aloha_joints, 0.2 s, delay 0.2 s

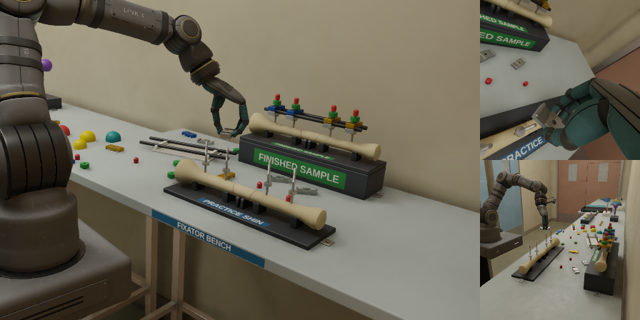R joints -87 34 -89 106 6 51 54, 483 28 172, 0 1 -100, 62 -78 -1, 18, tips 13 23 104, 20 54 105, 5 54 105. Torso joints 528. Base. Camera -184 -685 423, 67 67 -31, 72 -69 7
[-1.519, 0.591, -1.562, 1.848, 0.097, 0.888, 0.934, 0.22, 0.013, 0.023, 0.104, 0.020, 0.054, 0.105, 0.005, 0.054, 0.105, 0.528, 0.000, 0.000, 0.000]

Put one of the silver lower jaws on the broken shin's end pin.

[-1.097, 0.678, -1.445, 1.687, 0.148, 0.984, 0.988, 0.04, 0.014, 0.033, 0.101, 0.019, 0.050, 0.104, 0.005, 0.049, 0.103, 0.528, 0.000, 0.000, 0.000]
